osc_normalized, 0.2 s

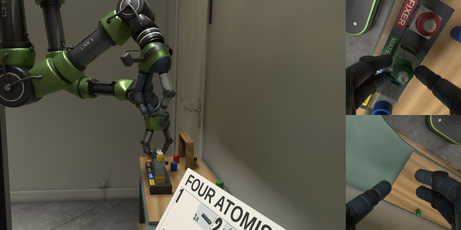R 421 -340 1139, 0 0 -100, -57 82 0, 28, tips 0 -23 145, 12 22 146, -12 22 147. L 470 23 926, -1 -1 -100, 94 35 -1, 27, tips 0 22 145, 12 -21 147, -12 -21 147. Base. Camera 346 -1087 1251, 16 97 -16, 99 -15 3

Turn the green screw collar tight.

[0.001, -0.002, -0.001, 0.000, 0.000, 0.000, 0.55, 0.000, 0.000, 0.000, 0.000, 0.000, 0.000, 0.000, 0.000, 0.000, -0.004, 0.005, 0.001, 0.006, -0.001, 0.646, 0.58, 0.000, 0.000, 0.000, 0.000, 0.000, 0.000, 0.000, 0.000, 0.000, 0.000, 0.000, 0.000]
